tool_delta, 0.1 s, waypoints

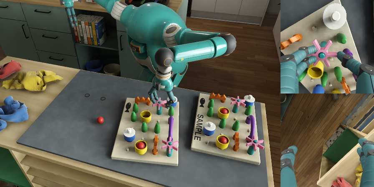R -438 603 1423, 0 100 -1, 39 -1 -92, 126, tips 0 -75 146, 12 74 147, -12 74 147. L 84 708 763, 1 100 1, 80 0 -60, 40, tips 0 29 145, 12 -28 147, -12 -28 146. Base. Camera 1661, -1 65 76, 100 2 0

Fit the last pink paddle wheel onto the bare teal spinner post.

R499501500500500499500 L500500502499500501505t500503500i500497500m500497500 B500500500
